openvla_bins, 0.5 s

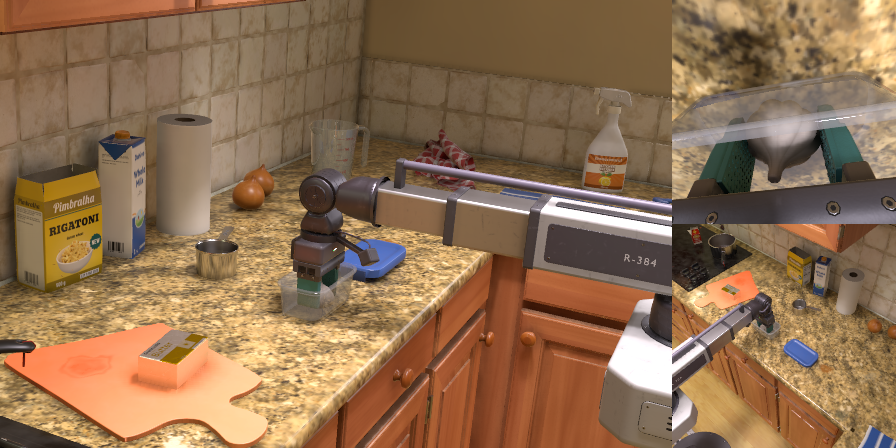R -32 119 1633, -7 95 31, -43 25 -87, 53. Base. Camera 649, 7 -95 -31

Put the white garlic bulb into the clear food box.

128 128 128 128 128 128 180 128 128 128
